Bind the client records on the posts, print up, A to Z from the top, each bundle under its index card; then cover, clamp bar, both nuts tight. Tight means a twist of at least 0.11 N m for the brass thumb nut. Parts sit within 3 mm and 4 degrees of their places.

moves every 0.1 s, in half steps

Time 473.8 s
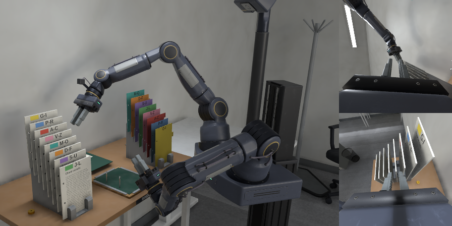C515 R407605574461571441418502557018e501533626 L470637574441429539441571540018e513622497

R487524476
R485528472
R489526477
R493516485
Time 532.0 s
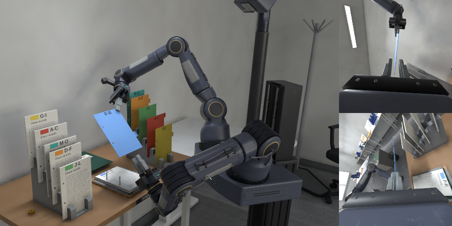C515 R446598608502550414442571540000e512528649 L470637574441429540441571539019e513621498

hold
L495490504
L489482509
L481474513502500501500
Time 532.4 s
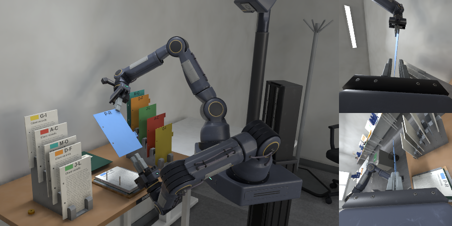C515 R446598608501550413441571540000e512528649 L468635575442429540441571540019e512620498

L480472515
L484476513
L489482509
L495490504
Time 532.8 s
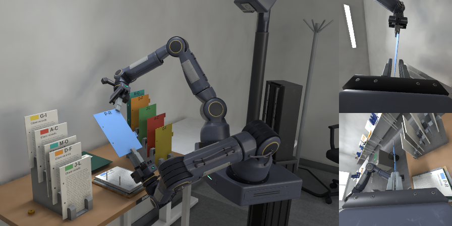C515 R446598608501550413441571540000e512528649 L464631577442429539441570540019e511618500

hold
hold
L502498497500500500482
hold
hold
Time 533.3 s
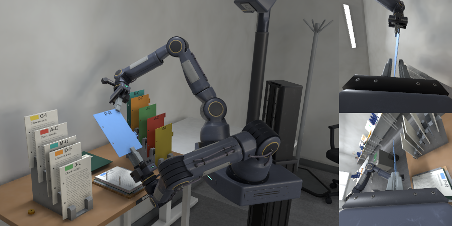C515 R446598608501550413441571540000e512528649 L464630577442429539441570540019e511617500

hold
hold
hold
R501498498500500500514 L503498500
